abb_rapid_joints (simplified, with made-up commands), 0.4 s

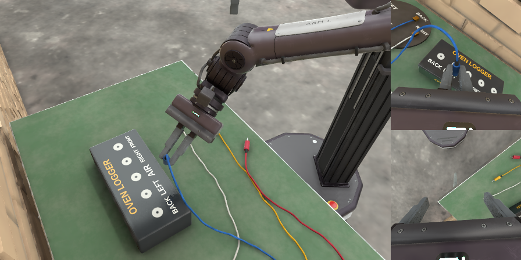R joints 146 -10 -133 96 -29 49 -158, 437 71 289, 0 0 -100, 0 100 0, 110. L joints 96 70 -119 96 -45 -49 -8, 578 514 156, 55 57 -61, 82 -50 28, 12. Torso joints 811. Camera 507 919 683, 3 -68 -74, -100 -4 0
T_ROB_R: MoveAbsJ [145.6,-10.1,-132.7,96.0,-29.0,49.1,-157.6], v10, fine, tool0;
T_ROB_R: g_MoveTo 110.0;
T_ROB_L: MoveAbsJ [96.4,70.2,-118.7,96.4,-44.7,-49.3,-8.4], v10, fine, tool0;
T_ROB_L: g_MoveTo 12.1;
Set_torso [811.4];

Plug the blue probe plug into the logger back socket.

T_ROB_R: MoveAbsJ [145.7,-10.1,-132.7,95.9,-29.0,49.2,-157.6], v10, fine, tool0;
T_ROB_L: MoveAbsJ [93.1,66.1,-125.8,87.8,-30.4,-56.4,-26.4], v150, fine, tool0;
T_ROB_L: g_MoveTo 0.2;
